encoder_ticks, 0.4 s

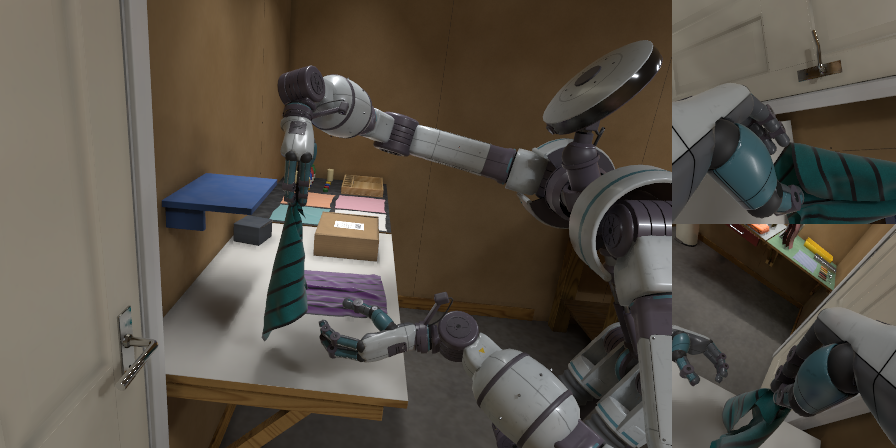R joints 124 19 -77 77 113 -74 -30, 748 128 1237, 0 0 -100, 0 100 0, 0, tips 20 50 153, 30 60 154, 5 61 154. L joints 22 43 -22 136 -22 -51 172, 640 198 996, 80 -58 11, -57 -71 42, 55, tips 21 -20 153, 30 -95 154, 6 -96 155. Torso joints 451. Base. Camera 620 1102 1509, 4 -95 -32, -100 -7 7
3464,2265,1169,2927,3333,1201,1708,0,20,50,153,30,60,154,5,61,154,2301,2539,1795,3597,1797,1471,4006,55,21,-20,153,30,-95,154,6,-96,155,451,0,0,2048

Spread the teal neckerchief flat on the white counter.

3474,2260,1174,2916,3340,1190,1709,1,25,80,140,29,42,145,7,51,149,2228,2302,1880,3559,1727,1628,4012,55,21,-20,154,30,-96,154,6,-96,155,452,0,0,2048
